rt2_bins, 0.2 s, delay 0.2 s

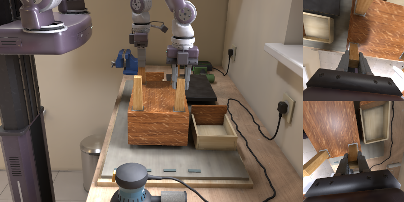R 480 -214 256, -1 0 -100, 100 -5 -1, 27. L 348 36 255, 1 0 -100, -2 -100 0, 28. Base. Camera 390 -1136 589, 0 92 -39, 100 1 1

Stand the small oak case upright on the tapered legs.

0 128 128 125 128 128 126 206 128 127 125 128 128 127 254 128 128 128
